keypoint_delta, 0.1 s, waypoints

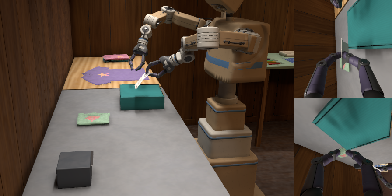R -69 435 1851, -28 84 -47, 85 0 -53, 13, tips 0 -15 146, 0 14 146. L 11 417 1665, -80 50 32, 55 83 7, 0, tips 0 4 145, 0 -7 146. Base. Camera 628, 0 32 95, 100 0 0

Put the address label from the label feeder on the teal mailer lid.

R500500500497500501504500496t500500500i500500500 L500499499503506501498499500t500481489i500529482 B489440499
